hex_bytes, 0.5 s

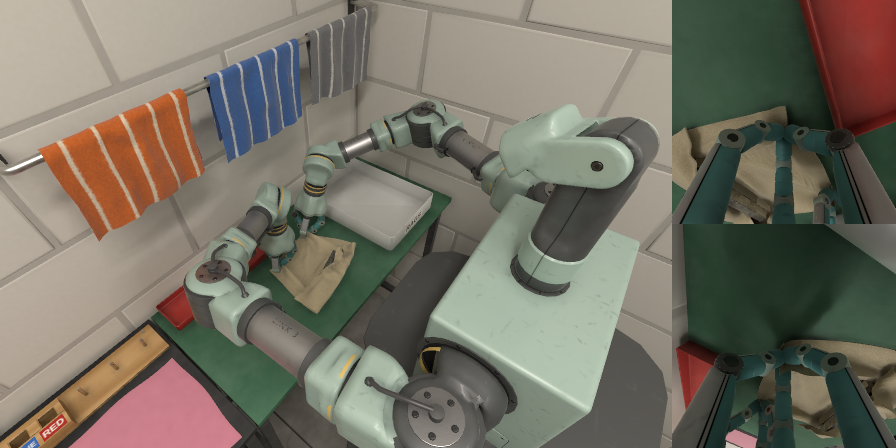R -114 777 721, -24 96 -13, 75 10 -66, 0, tips 0 -7 142, 8 1 143, -8 4 142. L -176 776 608, -7 100 5, -85 -9 53, 1, tips 0 8 143, 8 -4 143, -7 -4 143. Base. Camera 1625, -2 72 70, 100 3 0

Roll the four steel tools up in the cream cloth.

7FA7D87F08148197DBCF480080080080080080080080080080583C7EC7EC7F1801D00800800800800800800800800800800800800
